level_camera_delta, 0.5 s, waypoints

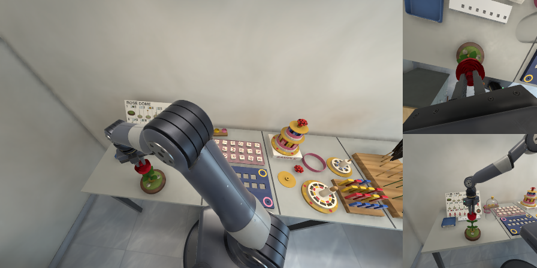R -282 589 312, -1 100 0, 92 1 40, 17. Base. Head 6 50. Camera 824, 0 77 64, 100 0 0

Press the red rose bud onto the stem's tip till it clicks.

R500498500500500500512 B500500500
